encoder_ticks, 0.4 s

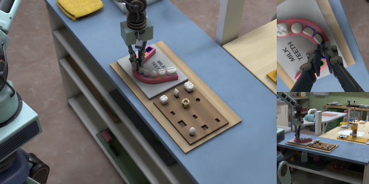R joints -33 63 -51 97 61 53 69, 549 -21 78, 0 1 -100, -92 40 0, 11. Torso joints 397. Base. Camera -233 -851 1239, 45 48 -76, 71 -70 -2
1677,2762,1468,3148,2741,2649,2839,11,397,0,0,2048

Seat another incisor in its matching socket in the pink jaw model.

1692,2787,1490,3135,2756,2630,2834,0,397,0,0,2048
